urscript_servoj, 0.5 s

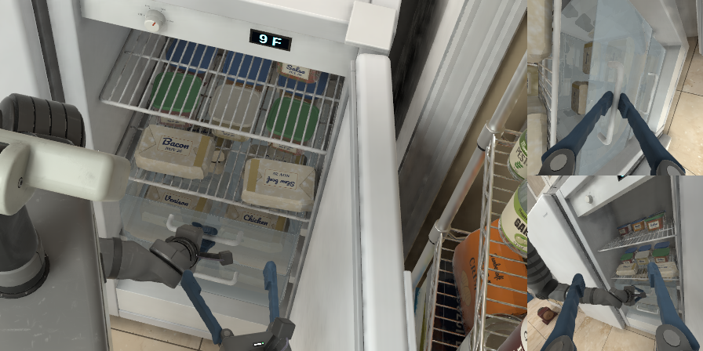R joints 6 21 -41 124 -113 60 -59, 294 132 522, -7 99 -9, 98 5 -19, 124. L joints -27 12 -4 100 -24 -64 18, 324 430 146, 45 58 -68, -29 -62 -73, 9. Camera 128 -422 1596, 20 56 -81, 97 -22 9
servoj([0.1070, 0.3585, -0.7106, 2.1722, -1.9736, 1.0553, -1.0295]) # right
rq_move(0) # right
servoj([-0.4680, 0.2057, -0.0710, 1.7392, -0.4149, -1.1171, 0.3175]) # left
rq_move(236) # left

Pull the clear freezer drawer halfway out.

servoj([-0.5661, 0.0448, -0.1927, 1.7912, -0.6413, -1.1860, 0.4377]) # left
rq_move(255) # left
